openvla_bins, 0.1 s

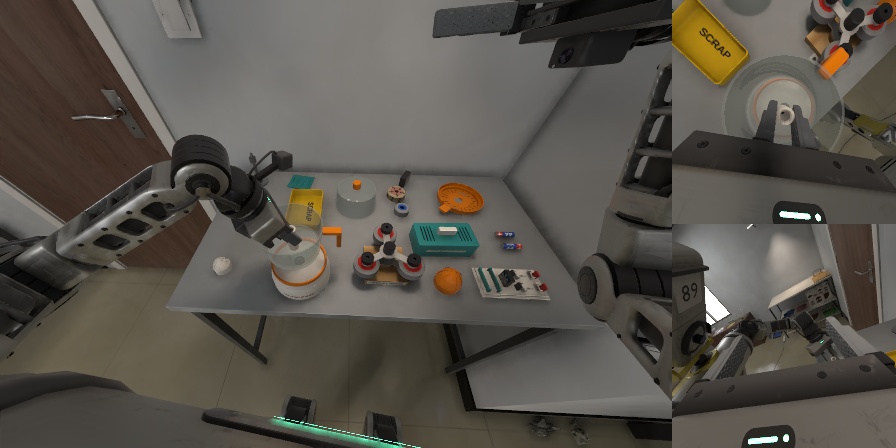R 111 -163 167, -100 10 1, -5 -54 84, 110. L -88 21 447, 36 43 83, 52 65 -56, 20. Base. Head 9 49. Camera 1316, 0 -66 -75

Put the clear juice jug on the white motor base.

128 128 128 128 128 128 255 129 132 131 128 128 128 19 128 128 128 128 128
